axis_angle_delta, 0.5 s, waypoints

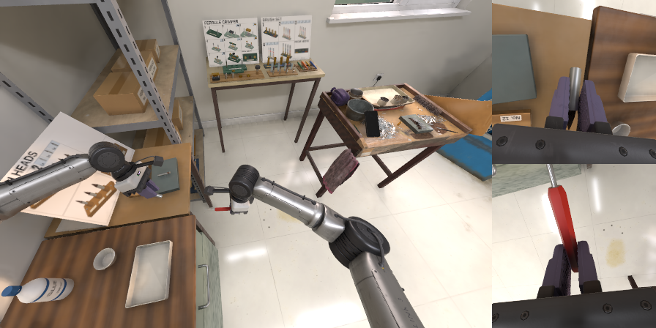R 437 106 849, -14 18 -97, 93 37 -7, 13. L 403 395 914, -8 -35 -93, -92 -32 20, 14. Base. Camera 231 17 1432, 57 13 -81, 23 -97 0

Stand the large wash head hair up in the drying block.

right position: 0.0 0.1 0.0; gripper: 0.0
left position: 6.3 8.9 0.5; rotation: 0.88 -0.09 -0.47 34.9; gripper: 0.0
base: 0.0 0.0 0.0
